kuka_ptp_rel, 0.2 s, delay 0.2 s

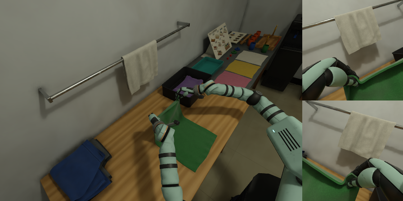R joints 103 59 -53 81 78 -54 70, 776 -122 985, 36 48 -80, 91 -1 40, 0, tips 10 40 104, 17 48 106, 4 50 106. L joints 105 55 -52 79 77 -56 71, 778 96 987, 35 -49 -80, -91 1 -41, 0, tips 11 -40 104, 18 -47 106, 4 -50 107. Torso joints 70. Base. Camera 388 485 1644, 53 -51 -68, -74 -66 -9

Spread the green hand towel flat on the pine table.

R: PTP_REL {A1 -0.11, A2 -3.41, A3 -0.17, A4 -6.98, A5 2.08, A6 1.59, A7 -5.58}
L: PTP_REL {A1 0.09, A2 -3.72, A3 -0.22, A4 -7.21, A5 1.44, A6 1.95, A7 -5.24}
